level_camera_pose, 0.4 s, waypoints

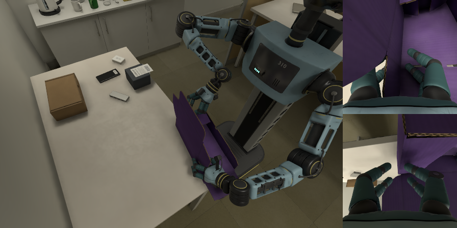R 119 722 558, -59 74 -34, 44 -6 -89, 25, tips 18 -25 131, 19 16 126, -19 25 131, -19 -25 131. L 141 784 315, -51 53 68, 86 29 42, 27, tips 19 23 131, 19 -20 131, -19 -23 131, -19 20 130. Base. Camera 1618, 2 80 59, 100 -3 0
R530680390441574466544494411025t500500500i500500500m500500500r500500500 L535696329449553568586529542027t500500500i500500500m500500500r500500500 B500500500

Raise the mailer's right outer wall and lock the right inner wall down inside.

R530683389442574467534485407068t500499500i500544504 L535699330449553568586528542029i500498500m500499500r500532503
